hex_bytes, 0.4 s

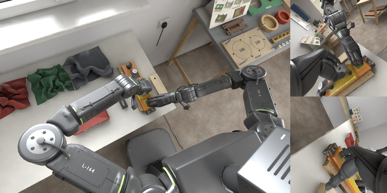R 188 813 209, -22 92 33, -88 -4 -48, 81, tips 13 -10 103, 18 91 103, 3 89 105, -11 90 102, -24 88 86. L 96 703 220, 0 100 0, -89 0 -46, 18, tips 13 -25 104, 18 -57 105, 3 -54 105, -11 -50 102, -23 -52 92. Base. Camera 866, 14 95 27, 99 -15 0

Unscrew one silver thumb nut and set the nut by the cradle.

8008008008008008000008008008008008008008008008008008008008008008009C4AE18FF81180C7E4F647FD7DB7ED80180D800800800800800800800800800800800800800
